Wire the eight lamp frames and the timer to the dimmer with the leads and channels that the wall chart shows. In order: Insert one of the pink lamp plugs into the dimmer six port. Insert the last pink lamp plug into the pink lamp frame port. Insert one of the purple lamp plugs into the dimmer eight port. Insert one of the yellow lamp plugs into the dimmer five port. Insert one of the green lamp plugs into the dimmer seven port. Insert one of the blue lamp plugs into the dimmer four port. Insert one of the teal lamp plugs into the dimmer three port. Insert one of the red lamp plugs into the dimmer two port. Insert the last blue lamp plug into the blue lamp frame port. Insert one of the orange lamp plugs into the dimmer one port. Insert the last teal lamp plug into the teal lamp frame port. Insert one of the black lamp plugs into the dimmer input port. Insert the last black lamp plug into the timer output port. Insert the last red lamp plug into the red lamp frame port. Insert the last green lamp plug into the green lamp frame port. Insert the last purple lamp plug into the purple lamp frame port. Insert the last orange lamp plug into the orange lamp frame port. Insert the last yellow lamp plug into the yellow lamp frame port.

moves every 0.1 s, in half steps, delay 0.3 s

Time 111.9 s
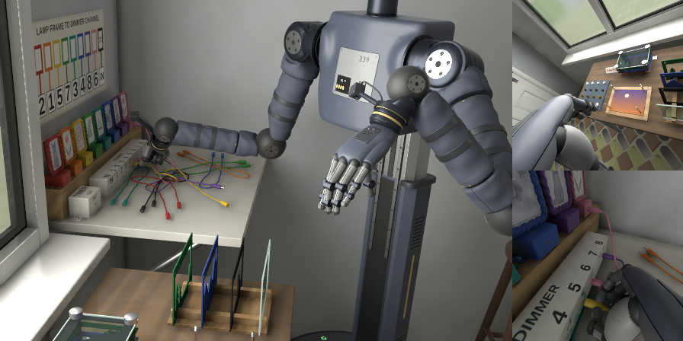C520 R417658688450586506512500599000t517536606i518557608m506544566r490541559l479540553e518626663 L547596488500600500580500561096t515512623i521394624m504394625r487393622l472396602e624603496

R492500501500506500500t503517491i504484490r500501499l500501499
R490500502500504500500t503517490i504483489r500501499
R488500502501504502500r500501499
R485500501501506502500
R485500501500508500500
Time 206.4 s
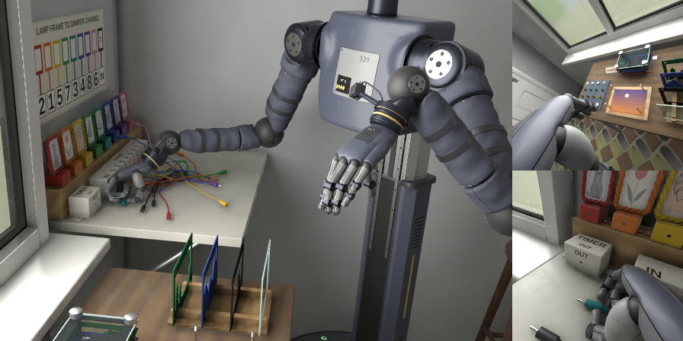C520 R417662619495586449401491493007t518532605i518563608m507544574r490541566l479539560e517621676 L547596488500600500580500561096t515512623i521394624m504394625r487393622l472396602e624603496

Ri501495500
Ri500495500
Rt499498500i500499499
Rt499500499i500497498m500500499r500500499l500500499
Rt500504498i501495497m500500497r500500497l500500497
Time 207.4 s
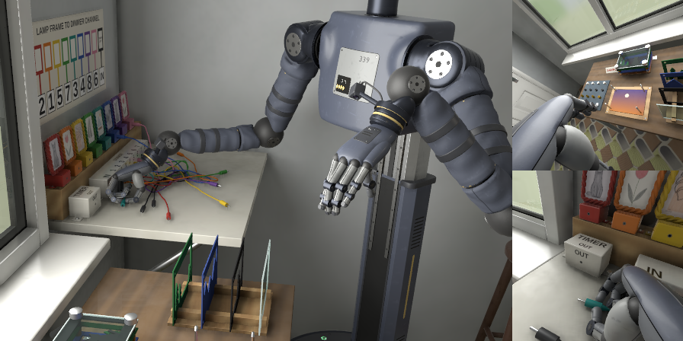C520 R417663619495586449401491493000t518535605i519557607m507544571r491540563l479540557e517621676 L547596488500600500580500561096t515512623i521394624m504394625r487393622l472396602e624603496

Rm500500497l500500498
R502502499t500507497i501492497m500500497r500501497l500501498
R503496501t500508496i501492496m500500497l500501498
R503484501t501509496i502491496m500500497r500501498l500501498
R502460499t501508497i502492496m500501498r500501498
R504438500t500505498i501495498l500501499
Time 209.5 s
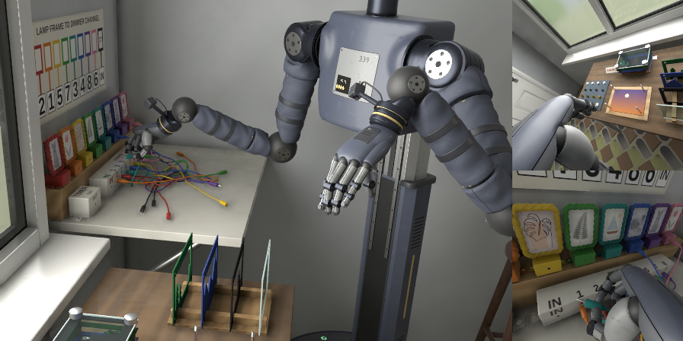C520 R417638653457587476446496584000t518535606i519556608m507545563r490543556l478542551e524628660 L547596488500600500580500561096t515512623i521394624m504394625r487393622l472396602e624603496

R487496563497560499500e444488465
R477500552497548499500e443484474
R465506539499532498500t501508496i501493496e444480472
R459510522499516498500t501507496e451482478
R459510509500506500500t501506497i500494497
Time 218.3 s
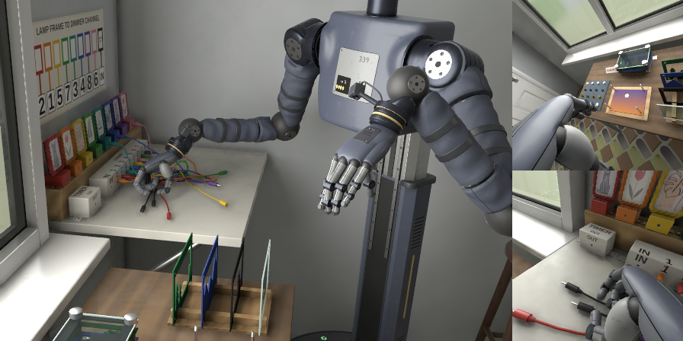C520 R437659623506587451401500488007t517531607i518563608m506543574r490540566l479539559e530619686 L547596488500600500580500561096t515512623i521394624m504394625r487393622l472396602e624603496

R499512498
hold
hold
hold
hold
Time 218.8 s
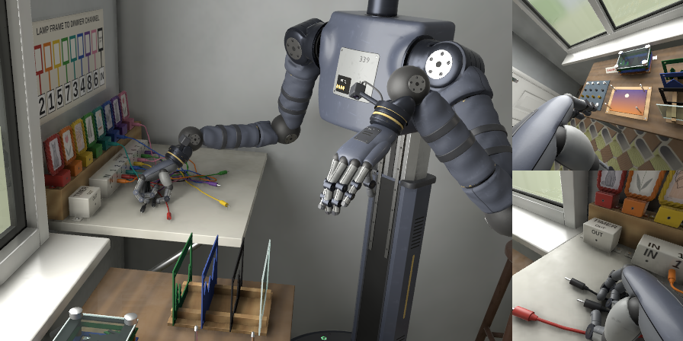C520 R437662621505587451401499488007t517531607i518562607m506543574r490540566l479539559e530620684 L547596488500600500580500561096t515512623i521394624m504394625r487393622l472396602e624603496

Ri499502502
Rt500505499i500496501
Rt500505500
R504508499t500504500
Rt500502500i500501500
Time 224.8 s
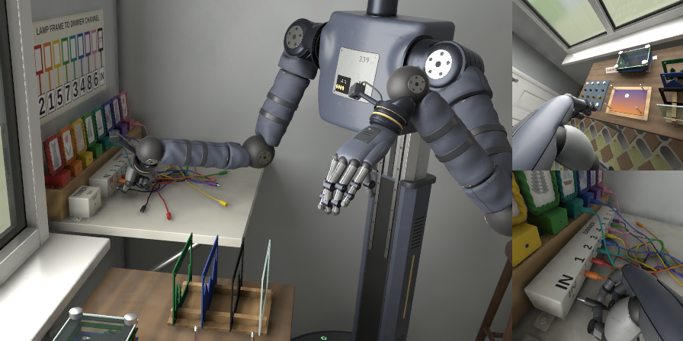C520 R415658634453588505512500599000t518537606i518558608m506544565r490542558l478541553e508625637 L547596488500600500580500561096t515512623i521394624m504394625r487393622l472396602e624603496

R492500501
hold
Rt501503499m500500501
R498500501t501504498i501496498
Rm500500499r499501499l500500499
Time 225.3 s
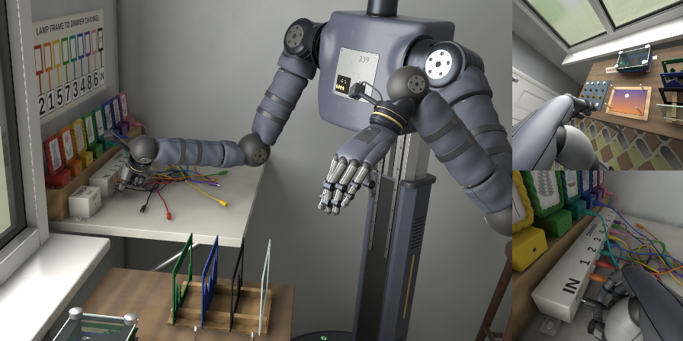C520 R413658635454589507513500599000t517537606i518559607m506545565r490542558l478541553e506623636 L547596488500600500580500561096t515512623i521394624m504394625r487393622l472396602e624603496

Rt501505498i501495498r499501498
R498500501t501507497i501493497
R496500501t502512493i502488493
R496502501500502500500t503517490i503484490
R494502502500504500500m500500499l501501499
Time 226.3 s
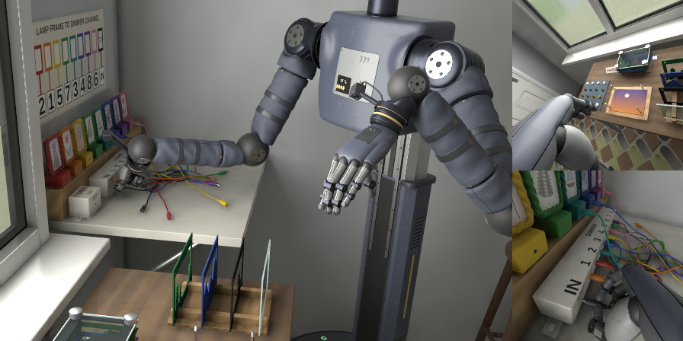C520 R412658635454589507516500599000t517538606i520559608m506544563r489543557l478542551e504623635 L547596488500600500580500561096t515512623i521394624m504394625r487393622l472396602e624603496

R487500500500506500500
R485500501500506500500
R484500502500506500500
R482500503500508500500
R479500501
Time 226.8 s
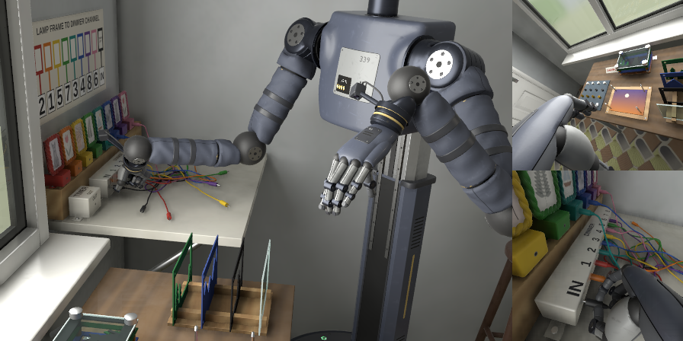C520 R411658635455589510522500598000t516538605i520559608m506545563r489543557l478542551e502621633 L547596488500600500580500561096t515512623i521394624m504394625r487393622l472396602e624603496

R477498502
R479498501
R479498501
Rt507515491i503483488r500500499
hold
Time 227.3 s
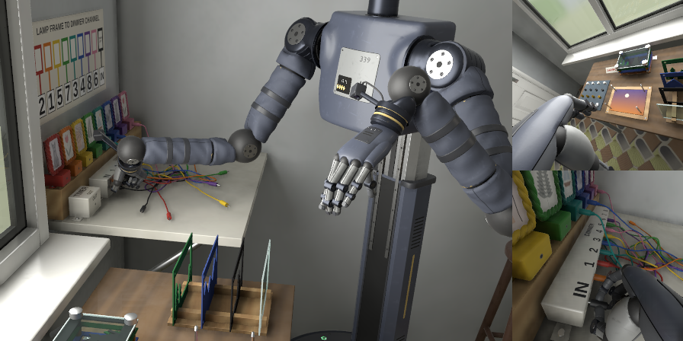C520 R409658635456589512525499597000t515538605i520559608m506545563r489543557l478542551e498619631 L547596488500600500580500561096t515512623i521394624m504394625r487393622l472396602e624603496

hold
hold
hold
R494498500t504512493i503487492
R496500500t501504498i501495498
R498500501t500499500i500501500
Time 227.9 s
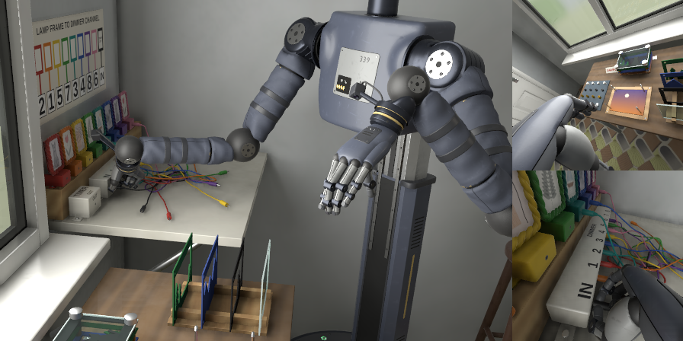C520 R407658635456589512525500597000t517538605i518559608m506545563r490543556l478542551e498619631 L547596488500600500580500561096t515512623i521394624m504394625r487393622l472396602e624603496

R500500500t499498500i498502500
R502502499t500496500i499503500
R504502499t500497500
R504500500500498500500
R507500502501494502500
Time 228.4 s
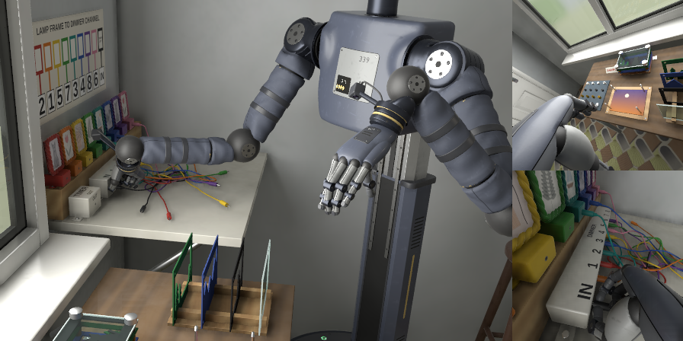C520 R407658635455589512525500597002t517536606i518561608m506545563r490543556l478542551e498619631 L547596488500600500580500561096t515512623i521394624m504394625r487393622l472396602e624603496

R511502502501488504500m500499503r500499502l500499501
R514502503500482504500t500499501m500499506r501497503l500499503
R512502504500484504500t501498501r500498506l500499503
R510500503501488504500m500500506r500499504l501498506
R504500500m500499505
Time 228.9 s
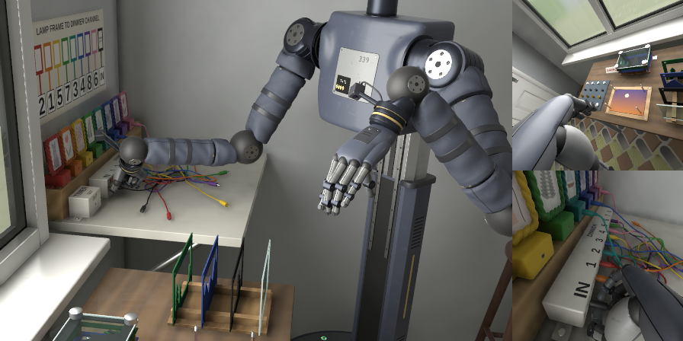C520 R409658635453588509519500598005t517534606i518562608m506545564r490542557l478541552e503622635 L547596488500600500580500561096t515512623i521394624m504394625r487393622l472396602e624603496

R501500502501498502500r500500502
Rm500500502r500500502
Rr500500502l500500501
Rt500504500i501495500m500500502r500500503l500500501
Rt500505500l500500501
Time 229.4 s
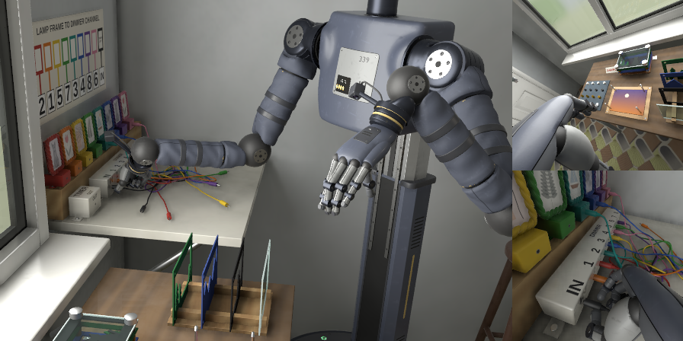C520 R411658636450587506511500599006t518532607i518563608m506543572r490540563l479539558e506624637 L547596488500600500580500561096t515512623i521394624m504394625r487393622l472396602e624603496

Rt500499500i501494500
Rt500498500i500494500
Rt500500499i500498499
Rt500505497i500498497m500500498r500500498l501500499
Rt501508496i501496496m500500497r500500497l501500497
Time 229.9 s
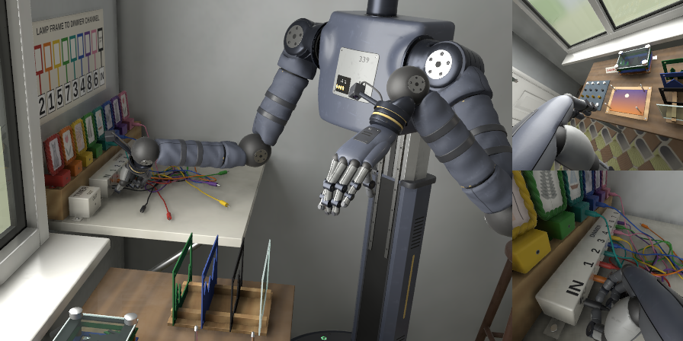C520 R411658636450587506511500599003t518532607i519557609m506543574r490540566l478539559e506624637 L547596488500600500580500561096t515512623i521394624m504394625r487393622l472396602e624603496

Ri501495497m500500497r500500497
Rt500507497i501494497m500500497r500500497l501500497
Rm500500497r500500497
Ri501494497m500500497r500500497l500500498
Rm500500497r500500497l500500498
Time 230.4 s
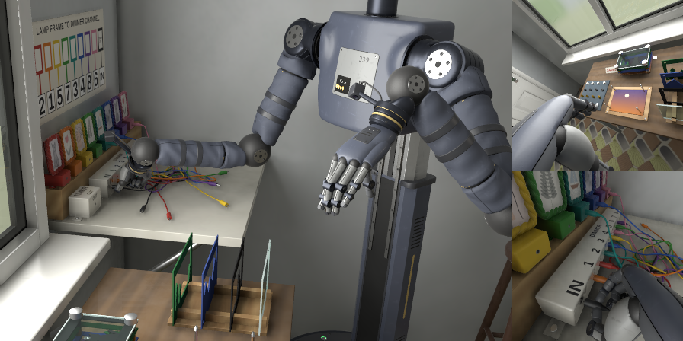C520 R411658636450587506511500599000t518535605i519556607m506543571r490540562l479539556e506624637 L547596488500600500580500561096t515512623i521394624m504394625r487393622l472396602e624603496

Rm500500497l500501498
Rt501508496i502492496m500500497r500501498l500501498
R500500500t502514493i503487493
R500500500500502500500t502517491i503484490m500501498l500501499
R497500499500504500500r500501499l500501499
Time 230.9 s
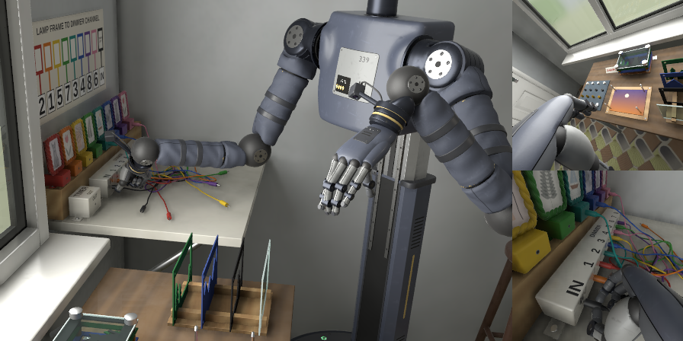C520 R411658636450587506511500599000t518535606i519556607m506543566r490540559l479540553e506624637 L547596488500600500580500561096t515512623i521394624m504394625r487393622l472396602e624603496

R496500500500504500500t502518490i504483489m500501498
R494500500500504500500l500501499
R492500501498504501500r499501499
R492500501498506501500
R490500502500506500500
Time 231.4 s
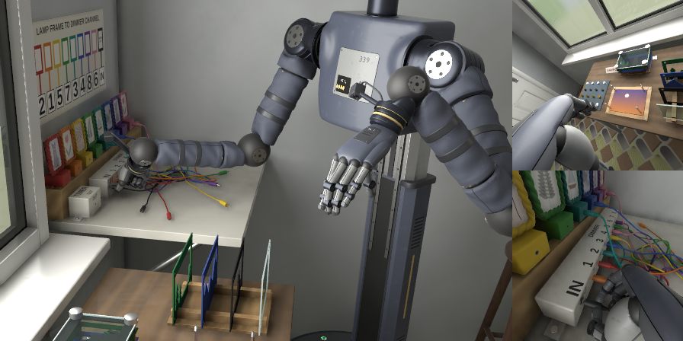C520 R411658636451587508514499599000t517535606i519556608m506545563r490541557l478541552e505623636 L547596488500600500580500561096t515512623i521394624m504394625r487393622l472396602e624603496

R487500500500506500500
R485500501500506500500
R485500501500506500500
R484500502500508500500
R484500502
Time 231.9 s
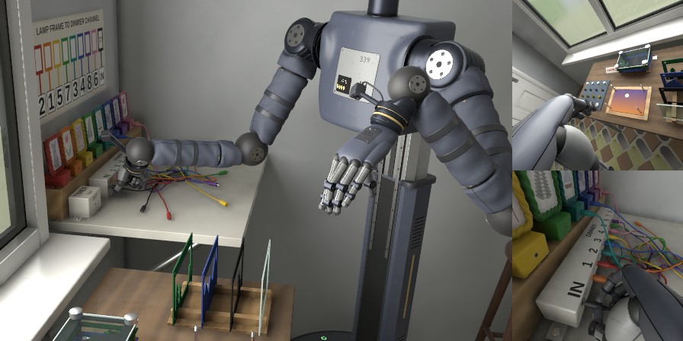C520 R410658635451587510520500598000t516536606i518556608m506545563r490542556l478542551e503622634 L547596488500600500580500561096t515512623i521394624m504394625r487393622l472396602e624603496

R479500501
R479502501
R477502502
hold
R479500501
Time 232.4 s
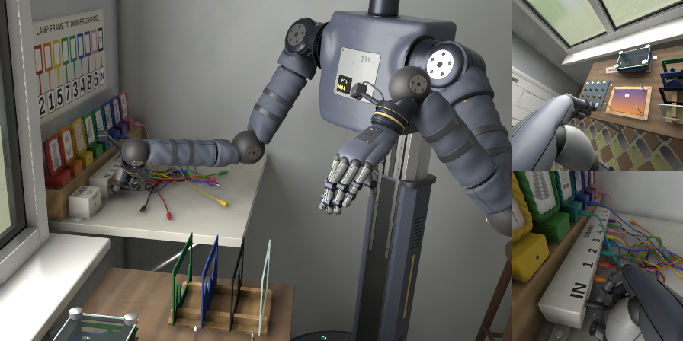C520 R409658635452587512523500597000t514536605i518556608m506545563r490542556l478542551e501621632 L547596488500600500580500561096t515512623i521394624m504394625r487393622l472396602e624603496

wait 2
R481502501t503509496i502490495
R485502501t501500500i500499500
R489502500t500498500i500501500
R496502500t501497500i500502500
R504502499t500496501i500503500
R508500499t500496501i500503500
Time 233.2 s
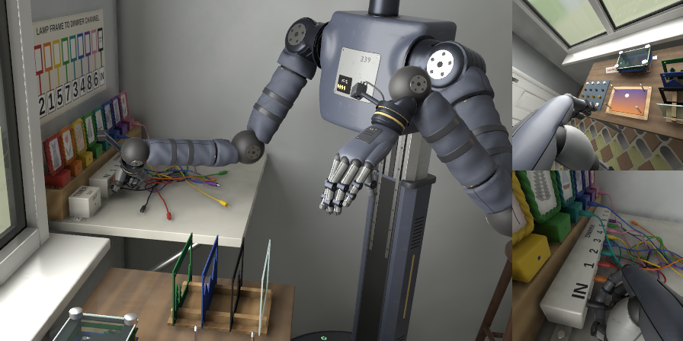C520 R408658635451587512523500597000t513536605i518557609m506545563r490542556l478542551e501620632 L547596488500600500580500561096t515512623i521394624m504394625r487393622l472396602e624603496

R508498499t500499500
R504498500i499502500m500500501
R504498500t502500500i499502499m500499505r500500503l500500503
R506492500t503499501i500501499m500500506r500499504l501498505
R514476497m500500506r500499507l500499503
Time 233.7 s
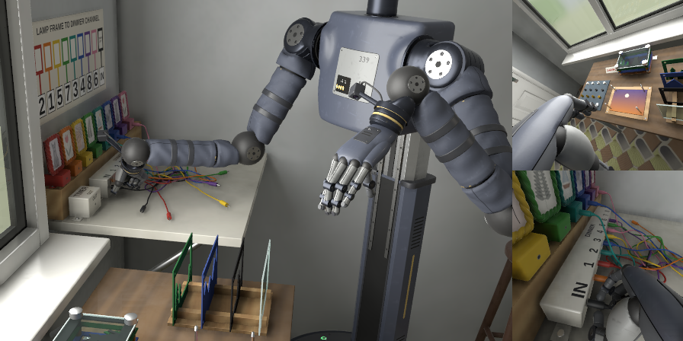C520 R409658635452587511523500597007t514531605i518562609m506545563r490542556l478542551e502621632 L547596488500600500580500561096t515512623i521394624m504394625r487393622l472396602e624603496

R524460495500494500500m500500506l501498504
R534442489500484500500t501500500m500499505r500499505l501499504e527516522
R540428483500472500500r500500502l501499503
R539428479500460500500r500500501l500500502
R537440480500452500500
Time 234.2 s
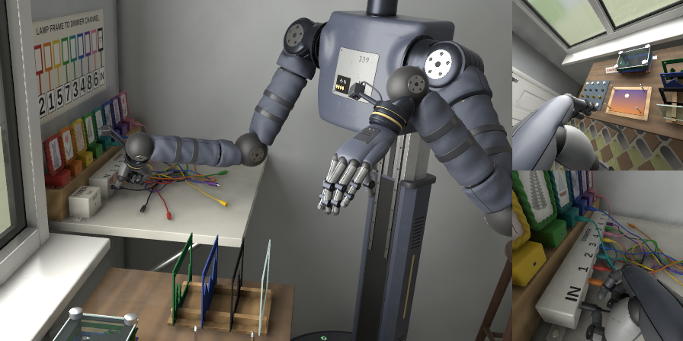C520 R413651634451587510520500598008t517531606i518563608m506544572r490541564l478540557e506624635 L547596488500600500580500561096t515512623i521394624m504394625r487393622l472396602e624603496

R527464481502444499500
R518486485500438500500e536510574
R512500487500434500500e536504585
R510504488500432500500m500500501e532498586
R510506486498432501500e527490588
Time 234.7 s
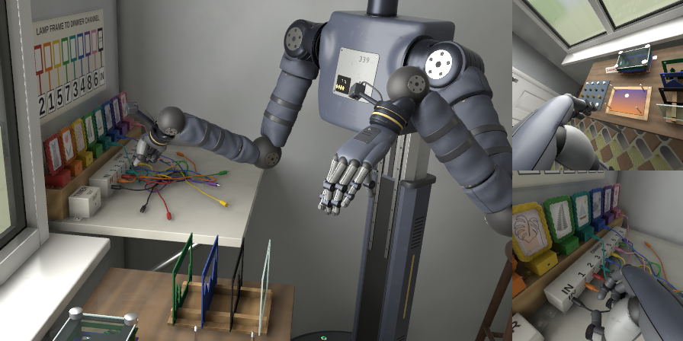C520 R423637628452587489477500597007t517531606i518563608m506543574r490540566l478539559e517628649 L547596488500600500580500561096t515512623i521394624m504394625r487393622l472396602e624603496

R510506486498434501500e519482591
R510504486498434501500e509474593
R508506486498432501500e498466592
R508508486498434501500e491458589
R508512486498438501500e483452579
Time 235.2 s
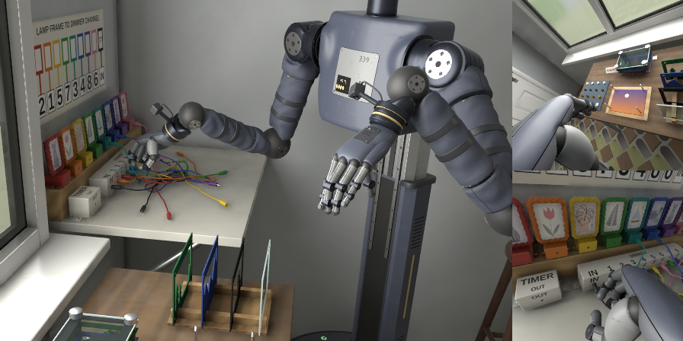C520 R426638623468587462424500565007t517531606i518563608m506543574r490540566l478539559e523624673 L547596488500600500580500561096t515512623i521394624m504394625r487393622l472396602e624603496

R508528486500450500500e484460559
R508544486500464500500
R508556488497476499500
R509560490497484499500
R508546493500490500500
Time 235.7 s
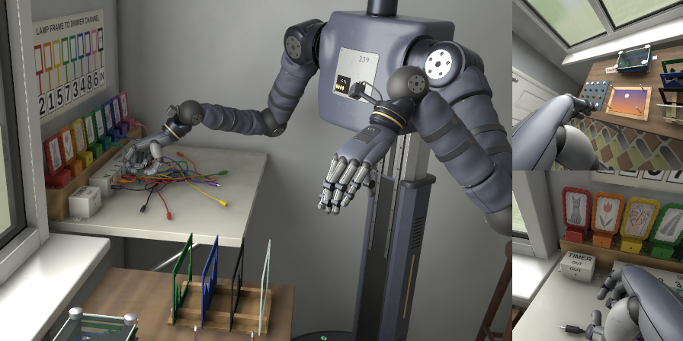C520 R430643618492587451401500515007t517531606i518563608m506543574r490540566l478539559e519614690 L547596489500600500580500561096t515512623i521394624m504394625r487393622l472396602e624603496

R505530496500494500500
R503514497
hold
hold
hold
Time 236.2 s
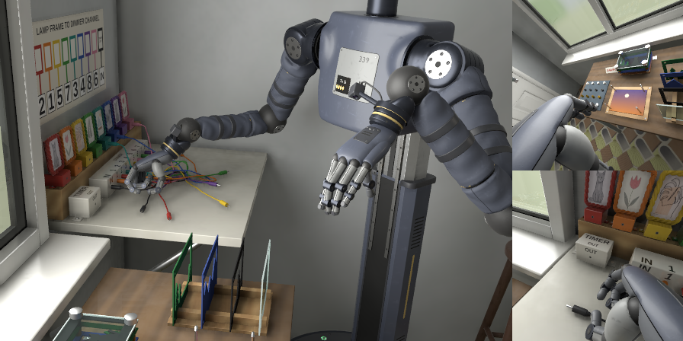C520 R432655616499587450400500503007t517531606i518563608m506543574r490540566l478539559e520614691 L547596488500600500580500561096t515512623i521394624m504394625r487393622l472396602e624603496

hold
R498510490
R499522479
R500530477500502500500
R500532478
R501526485
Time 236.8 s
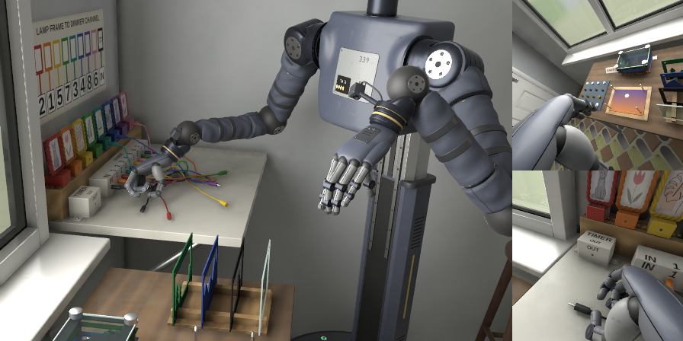C520 R432657614499587450400500503007t517531606i518563608m506543574r490540566l478539559e520616689 L547596488500600500580500561096t515512623i521394624m504394625r487393622l472396602e624603496

R502520495
R500512500
hold
Rt500500501
hold
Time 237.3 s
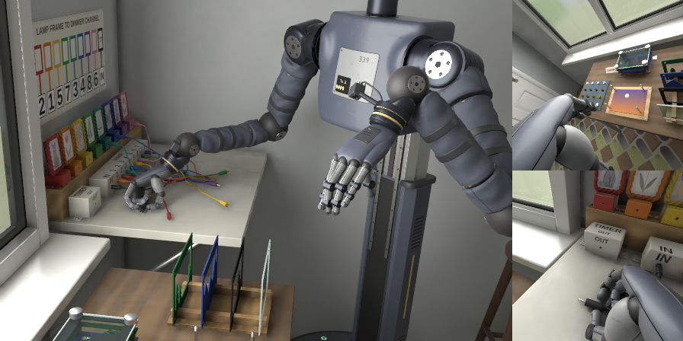C520 R432663611498586450400500504007t518531606i518563607m506543574r490540566l478539559e521619684 L547596488500600500580500561096t515512623i521394624m504394625r487393622l472396602e624603496

Rt500504501i500497501
Ri500496501
Rt499504500i500495500
R502506499500500500500i500495500
Rt499501500i500497500
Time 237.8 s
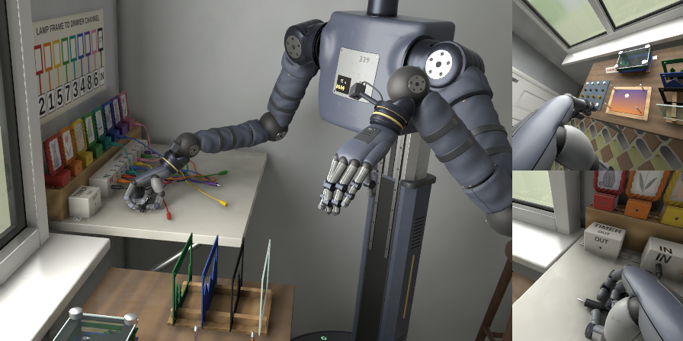C520 R432663611498586450400500504003t518534606i518561608m506543574r490540566l478539559e521619684 L547596488500600500580500561096t515512623i521394624m504394625r487393622l472396602e624603496

Rt500500499i500498499m500500499
Rt501502498i501496497m500500497r500500498l501500498
Rt500505497i501494496r500500497
Ri501495498m500500497l501500497
Rt500506498i501494498m500500497r500500497
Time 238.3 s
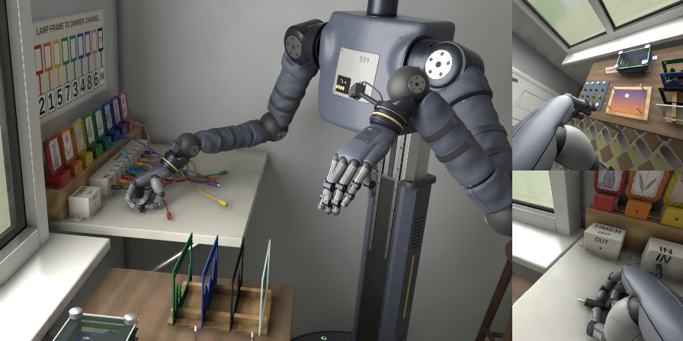C520 R432663610497586450400499504001t518535605i518558607m507543573r490540565l479539559e521619684 L547596488500600500580500561096t515512623i521394624m504394625r487393622l472396602e624603496

Rm500500497r500500497l501500498
Rm500500497l500500498
Rm500500497r500500497l500500498
R501502502t500507497i501493497m500500497l500500498
R501496502t500508497i501492497m500500497r500501497l500501498
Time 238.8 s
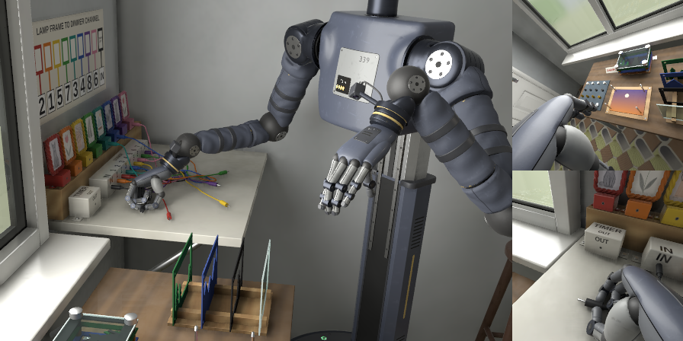C520 R432663610498586450400500504000t518535605i519557607m507543568r490540561l479539555e521619684 L547596488500600500580500561096t515512623i521394624m504394625r487393622l472396602e624603496

R500486500500502500500t501509496l500501498
R497474499500510500500t501506497i501494497m500501498r500501498
R496468495501520497500t501504498i501497498r500501499l500501499
R491472493500536496500m500501499r500502499
R486482490498550494500i501496498
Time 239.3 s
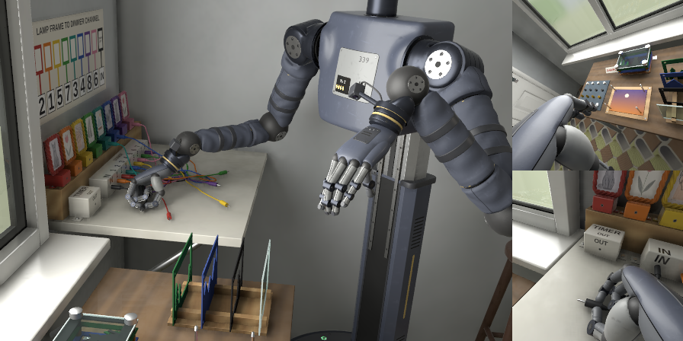C520 R432660611496586450400500507000t518535606i519556608m507544564r490541557l478540552e522619683 L547596489500600500580500561096t515512623i521394624m504394625r487393622l472396602e624603496

R485490489498560494500t501505498i501495498e521538398
R484494487500564494500t501506497i501494497e509528394
R486494486497564493500t501507497i501493496e487516415
R484494487497564493500t501508497i501492496e463502441
R482494486498564494500t501509496e447494456
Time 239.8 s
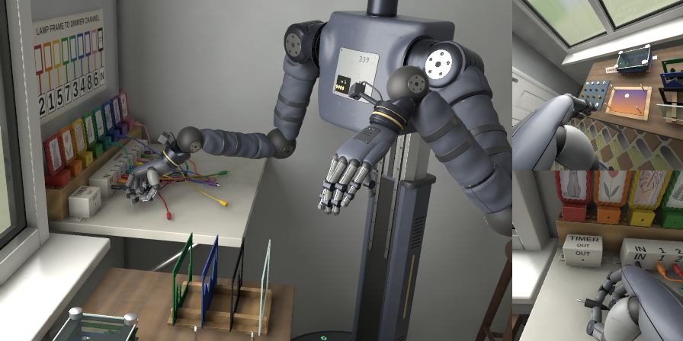C520 R428655608478587455414505551000t518535606i519557608m507545563r490543556l478541551e527628661 L547596488500600500580500561096t515512623i521394624m504394625r487393622l472396602e624603496

R482494486496564495500i502492496l500501499e438488459
R482494487496564495500i502491495e436486456
R482494486494562496500e439482446
R482494486494562496500e446478437
R482496487495560498500e455476425
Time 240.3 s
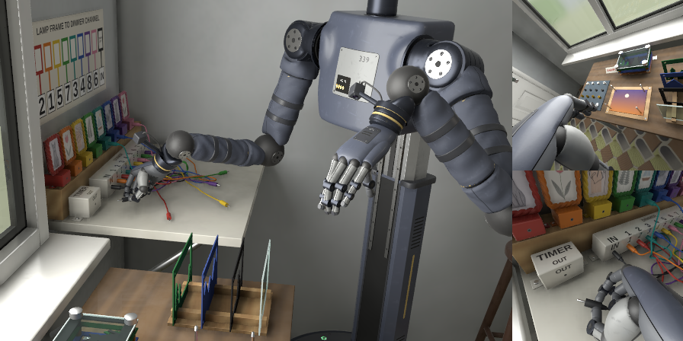C520 R423654605460587470459512590000t518536606i520557608m507545563r490543556l478542551e513627647 L547596488500600500580500561096t515512623i521394624m504394625r487393622l472396602e624603496

R479506489496552500500e465478430
R476516492496538500500
R471522498497522499500t501506497i500493497
R473524502t501504498i500496498
R480516503
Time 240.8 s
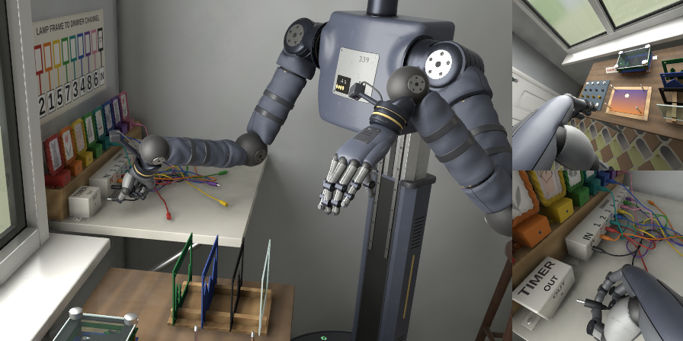C520 R417655603451586489507517598000t518535606i520557608m507545563r490543556l478542551e502621630 L547596488500600500580500561096t515512623i521394624m504394625r487393622l472396602e624603496

R488506502l501500501
hold
hold
hold
R494500500500508500500
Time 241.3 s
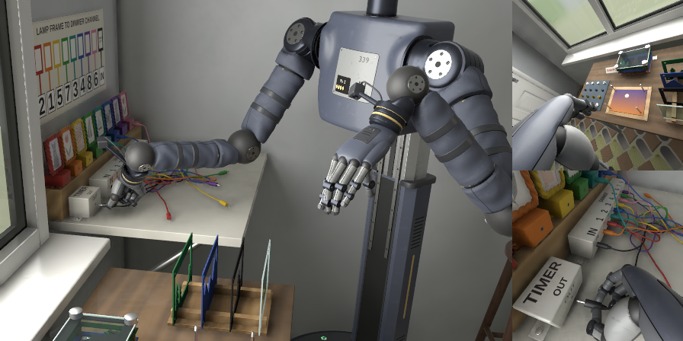C520 R412658603451586490511517598000t518535606i519557608m507545563r490543556l478542551e499619628 L547596488500600500580500561096t515512623i521394624m504394625r487393622l472396602e624603496

R489500500500514500500
R489498498500512500500
R489500500500506500500
R490500502
R493500503
R494498502
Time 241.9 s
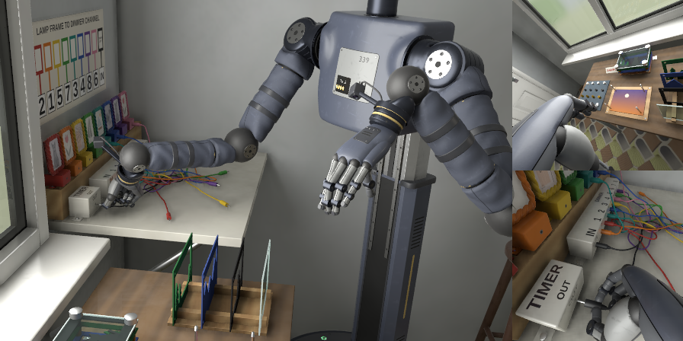C520 R410658603450586494518517597000t518535606i519557608m507545563r490543556l478542551e496616625 L547596488500600500580500561096t515512623i521394624m504394625r487393622l472396602e624603496

Ri500495497
Rt501506498i500494497
Rt502507497i501493497
Rt502509496i502491496
R496500500500502500500t503515492i503487492l500499500
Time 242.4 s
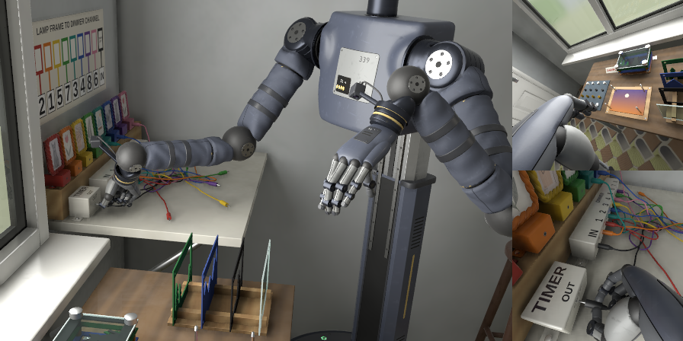C520 R409658603450586494518517597000t518535606i519557608m507545563r490543556l478542551e495615624 L547596488500600500580500561096t515512623i521394624m504394625r487393622l472396602e624603496

Rt503518490i503484489
R494500500500504500500
R493500503500506500500
R491500504l500501500
R488500502500504500500
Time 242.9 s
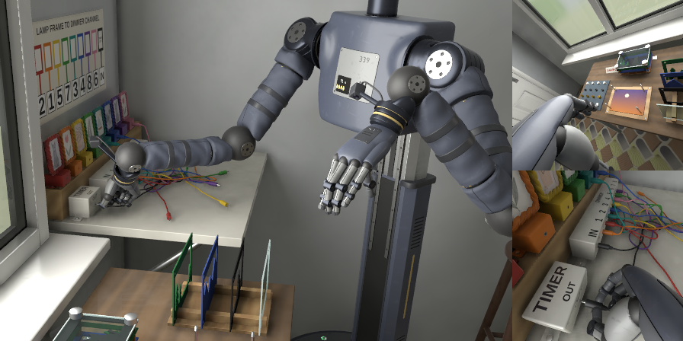C520 R409658603450586495519517597000t518536606i519556608m507545563r490543556l478541551e495615624 L547596488500600500580500561096t515512623i521394624m504394625r487393622l472396602e624603496

R490500502500506500500
R491500504500506500500
R486500503500506500500
R484500504500508500500
R482500504500508500500
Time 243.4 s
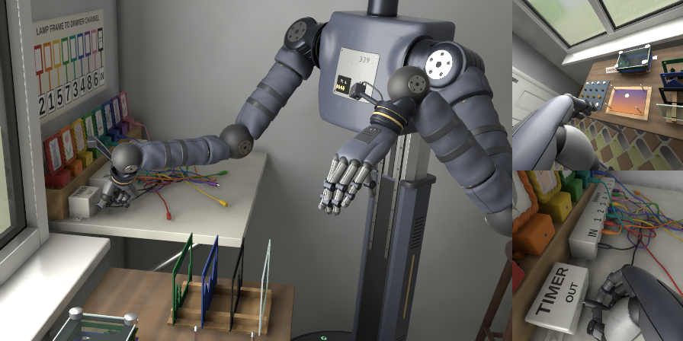C520 R408658603450586497524517596000t518536606i519556608m507545563r490543556l478542551e493613622 L547596488500600500580500561096t515512623i521394624m504394625r487393622l472396602e624603496

R478500504500508500500
R475500503
R474500504
R474500504
R474500504
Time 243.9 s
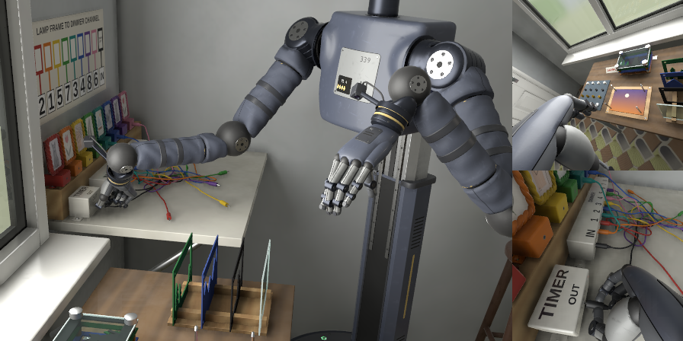C520 R406658603450587500530517594000t515536606i519557608m507545563r490543556l478542551e490610619 L547596488500600500580500561096t515512623i521394624m504394625r487393622l472396602e624603496

hold
hold
hold
hold
hold
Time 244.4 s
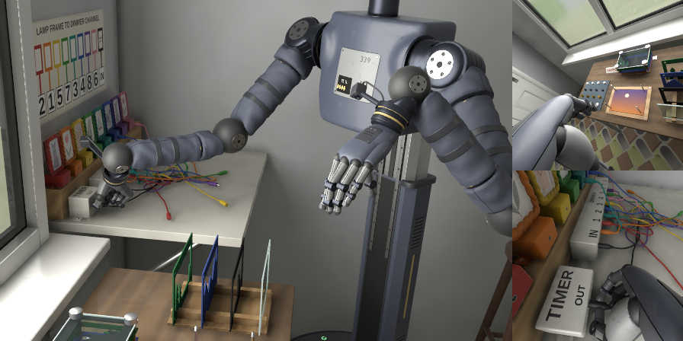C520 R405658603450587501531517594000t515537605i519557608m507545563r490543556l478542551e489609619 L547596488500600500580500561096t515512623i521394624m504394625r487393622l472396602e624603496

hold
R484500502t505516491
R485500501t504513493i502486492m500500501r500500501l501499501
R492500501t504504498i501496496m500499506r500499502l501498504
R496500500t503496501i499504499m500499509r500496506l501498507
R498502501t503494502i498506500m499501507r500498507l500499504
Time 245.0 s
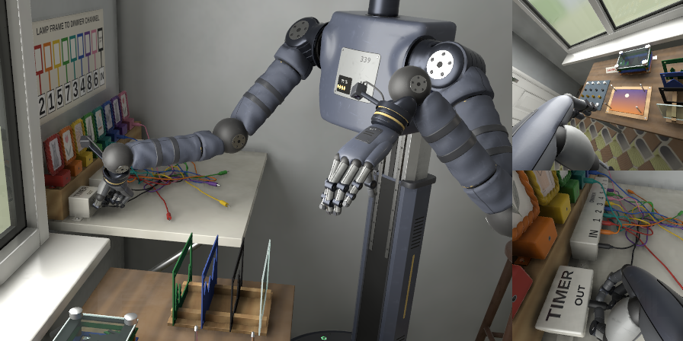C520 R405658603450587501531517594000t515537605i519557608m507545563r490543556l478542551e489609619 L547596488500600500580500561096t515512623i521394624m504394625r487393622l472396602e624603496

R502502499t501493502i498506501m499500505r500499506
R506500500t500497501m500500503l500500502
R506498500i499500500r500500502
R506492500t500501499i500499500
R511482500
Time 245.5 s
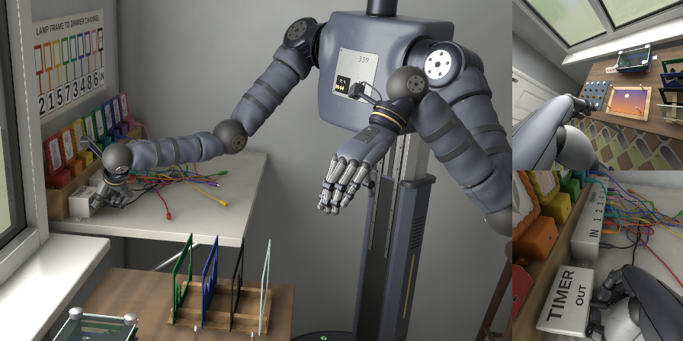C520 R405658603450586500530517594008t518530607i518564608m506544573r490540564l478540557e490610619 L546596488500600500580500561096t515512623i521394624m504394625r487393622l472396602e624603495

R525464499502494499500l501499501
R540448498502484499500
R556436500502470499500
R566430505504458500500e545544564
R562444506504448500500e542538578
